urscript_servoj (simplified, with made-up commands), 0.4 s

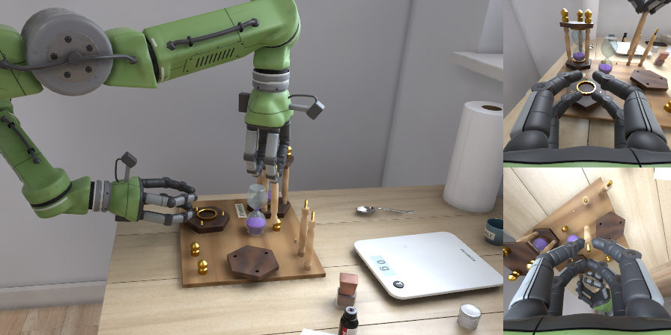R joints -21 16 67 18 136 125 -84, 573 -5 169, 1 1 -100, -49 -87 -1, 7, tips 18 -9 146, 18 14 147, -18 5 145, -18 -6 145. L joints -51 -48 47 68 69 66 3, 436 89 63, 98 11 -18, 11 -99 1, 13, tips 18 15 146, 18 -15 146, -18 -15 147, -18 15 147. Torso joints 706. Base. Camera 414 -733 506, 16 90 -41, 99 -16 4
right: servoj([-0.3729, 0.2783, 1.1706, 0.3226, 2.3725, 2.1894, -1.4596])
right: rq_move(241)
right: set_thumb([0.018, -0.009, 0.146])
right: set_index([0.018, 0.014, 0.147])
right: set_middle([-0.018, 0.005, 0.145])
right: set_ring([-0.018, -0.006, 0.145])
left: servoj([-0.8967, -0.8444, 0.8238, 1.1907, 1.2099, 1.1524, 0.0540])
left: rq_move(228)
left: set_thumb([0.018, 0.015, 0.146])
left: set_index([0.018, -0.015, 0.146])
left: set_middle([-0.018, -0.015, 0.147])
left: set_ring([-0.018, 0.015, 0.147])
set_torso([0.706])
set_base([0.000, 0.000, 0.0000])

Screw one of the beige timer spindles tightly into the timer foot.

right: servoj([-0.5006, -0.1634, 1.6008, 0.3589, 2.3304, 2.2524, -2.0108])
right: rq_move(255)
right: set_thumb([0.018, 0.003, 0.141])
right: set_index([0.018, -0.004, 0.139])
right: set_middle([-0.018, -0.008, 0.138])
right: set_ring([-0.018, 0.008, 0.138])
left: servoj([-0.8927, -0.8416, 0.8235, 1.1883, 1.2120, 1.1483, 0.0542])
left: rq_move(227)
left: set_index([0.018, -0.015, 0.147])
set_base([0.000, 0.000, 0.0002])
